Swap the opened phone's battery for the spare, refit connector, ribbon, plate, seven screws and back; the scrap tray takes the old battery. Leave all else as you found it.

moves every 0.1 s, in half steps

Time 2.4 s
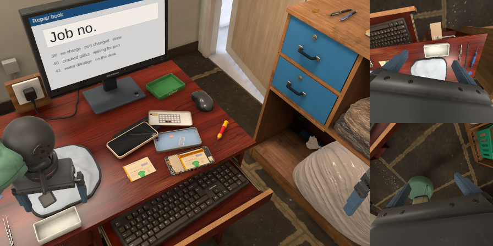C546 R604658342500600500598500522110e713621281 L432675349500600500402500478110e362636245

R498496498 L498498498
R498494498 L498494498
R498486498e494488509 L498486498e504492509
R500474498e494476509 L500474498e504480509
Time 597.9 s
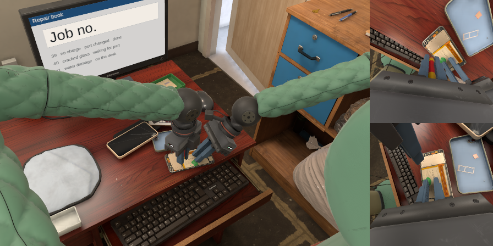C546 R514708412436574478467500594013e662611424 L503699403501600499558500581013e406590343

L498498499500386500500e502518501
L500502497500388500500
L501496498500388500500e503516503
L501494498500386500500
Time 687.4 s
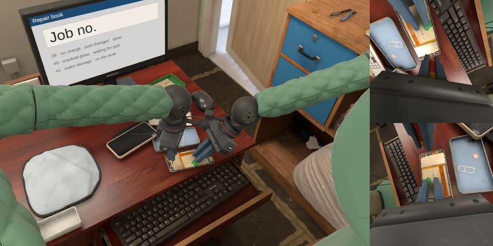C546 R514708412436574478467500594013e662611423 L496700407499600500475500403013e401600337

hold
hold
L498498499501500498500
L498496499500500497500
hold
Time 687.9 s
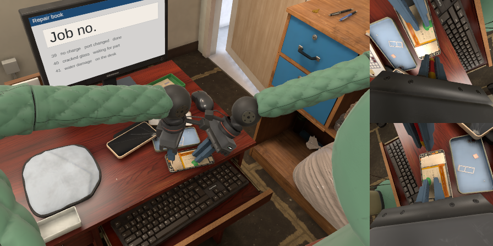C546 R514708412436574478467500594013e662611423 L496700407500600500475500403013e400600337

hold
L500498497502500501500
L500500497
hold
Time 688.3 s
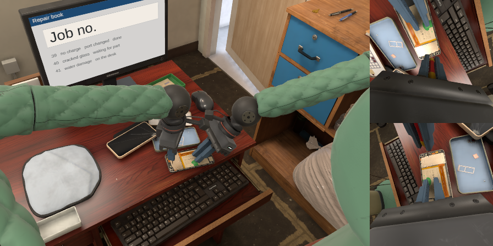C546 R514708412436574478467500594013e662611423 L496700407500600500475500403013e400600337

L500500497
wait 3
L498498499
L498496499
L498496496
hold
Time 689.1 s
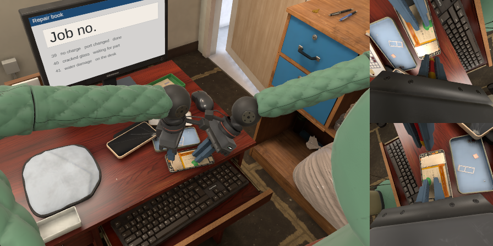C546 R514708412436574478467500594013e662611423 L496700407500600500475500403013e400600337

L500498497
hold
L500500497
L500500497
hold
L500500497499500502500
hold
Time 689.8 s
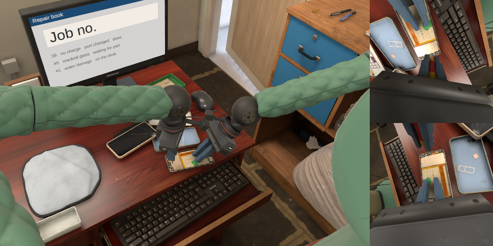C546 R514708412436574478467500594013e662611423 L496700406499600500475500403013e400600337

hold
hold
L498502499501546498500
L498504499501592498500e508498507
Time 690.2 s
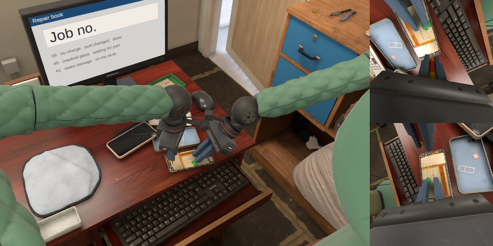C546 R514708412436574478467500594013e662611423 L496700406499600500465500406013e400600337

L498504499500612500500
L498504499500612500500e509490511
Re490512505 L500504497500614500500
L500504497500612500500
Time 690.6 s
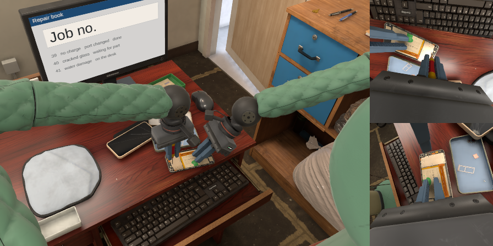C546 R514708412436574478467500594013e662611423 L496700407500600500408500462013e401596338

L500504497500614500500
L497504497500614500500e506496508
L498504496501616498500
L500504497500614500500e508494509
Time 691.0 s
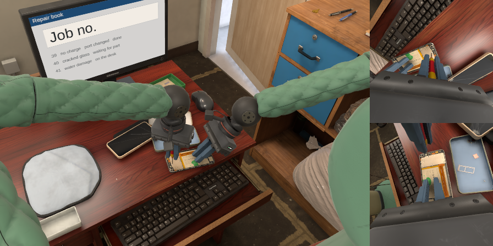C546 R514708412436574478467500594013e662612423 L496700407501600500409501542013e402594339

L500504497502614501500
L500504497500614500500e512500510
L497504497500614500500
L497504497500614500500e511500509
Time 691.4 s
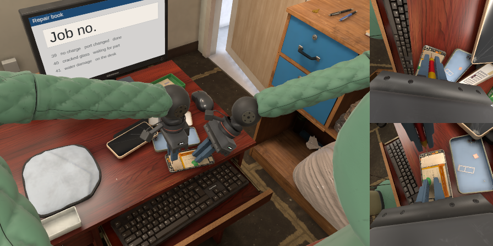C546 R514708412436574478467500594013e661611424 L496700407501600499468501595013e403592339

L497504497503614500500
L500504497502612501500e509498511
L497504497502614501500
L498504499500612500500e514500512
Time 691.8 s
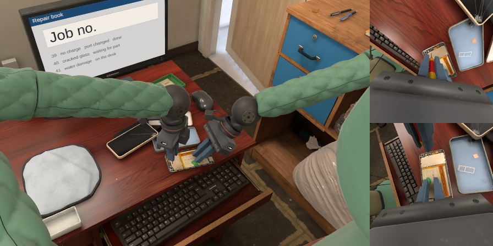C546 R514708412436574478467500594013e661610424 L496700406501600499548500588013e404590340

L497504497501614498500
L498504499500614500500e511502509
L497504497500612500500
L498504499502612501500e511502509
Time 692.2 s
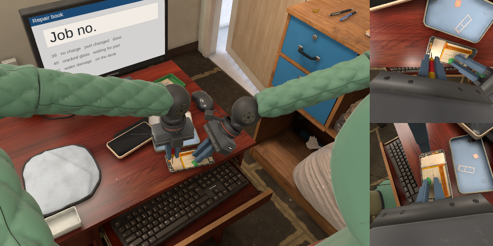C546 R514708412436574478467500594013e662611424 L496700406500600498594500533013e404588341

L497504497503608500500e509500508
L498504499501574498500
hold
hold
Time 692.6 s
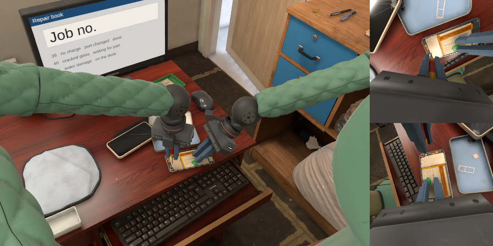C546 R514708412436574478467500594013e662611424 L496700406500600498596499472013e405587341

L500504497502500501500
hold
hold
L498498499
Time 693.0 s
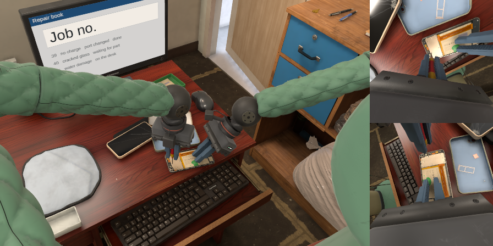C546 R514708412436574478467500594013e662611424 L496700406500600499596500472013e405587341

L498494499500492500500
L498494499500454500500
L500494497500414500500e502508501
L500496497500392500500
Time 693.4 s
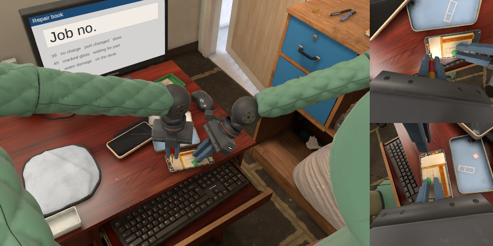C546 R514708412436574478467500594013e662611423 L496700406500600499600500503013e404587341

L500496497500388500500e500512503
L500496497500388500500
L498498499502388501500e502512501
L498502496500388500500
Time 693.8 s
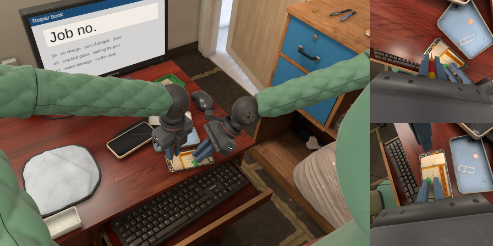C546 R514708412436574478467500594013e662610424 L496700406501600499565500576013e404588340

L501494498500390500500e503516503
L501494498500388500500e502510504
Re485504505 L500498497500388500500
L498500499500388500500e502518501
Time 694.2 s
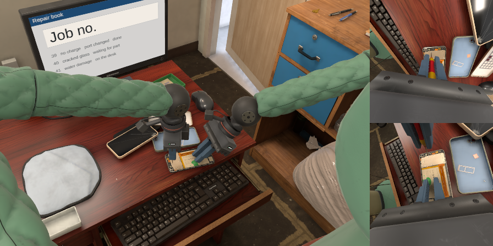C546 R514708412436574478467500594013e661610424 L496699407501600500490500600013e403590340

Re492514503 L500502497498386499500
L501494498498388499500
L500496497500388500500
L498500496499388502500e500522503
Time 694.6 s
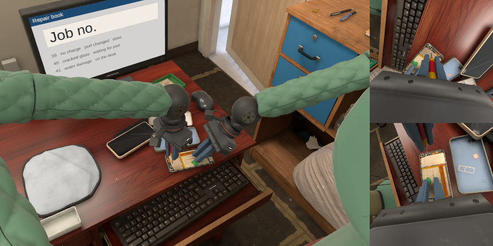C546 R514708412436574478467500594013e662611424 L496699406501600500420501560013e402592339

L498496499500388500500e503514503
L500496500500388500500
L500498497500388500500e502518501
L500498497500390500500
